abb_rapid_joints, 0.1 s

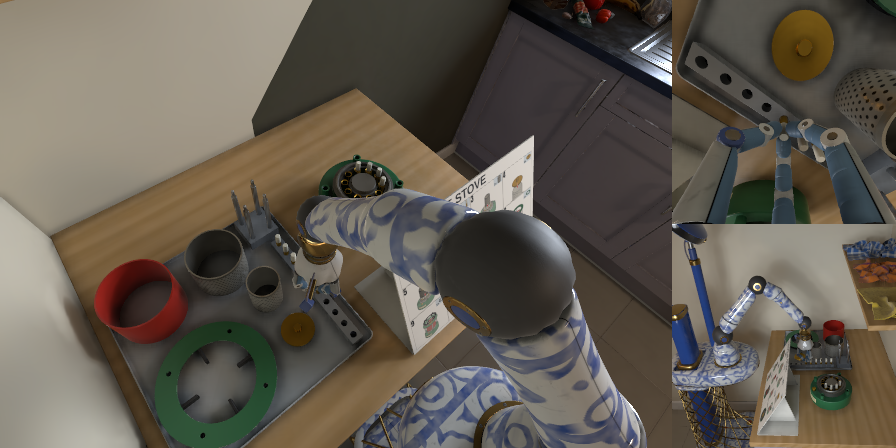R joints -24 36 -19 107 17 40 -15, 508 68 909, 0 0 -100, 99 16 0, 6, tips 0 -11 145, 9 6 145, -10 5 145. Torso joints 572. Base. Camera 264 264 1636, 39 -37 -84, -62 -78 5
MoveAbsJ [-23.5,35.9,-19.1,106.5,17.3,40.3,-14.6], vmax, fine, tool0;
g_MoveTo 6.4;
Set_thumb [0.0,-11.2,145.3];
Set_index [9.3,5.5,145.4];
Set_middle [-10.2,5.4,145.0];
Set_torso [571.6];
Set_base [0.0,0.0,0.0];

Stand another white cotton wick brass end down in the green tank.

MoveAbsJ [-24.1,33.9,-19.8,106.2,16.3,42.6,-13.7], vmax, fine, tool0;
g_MoveTo 0.0;
Set_thumb [0.0,-2.5,141.2];
Set_index [-1.3,-0.9,138.6];
Set_middle [0.7,-0.4,139.2];
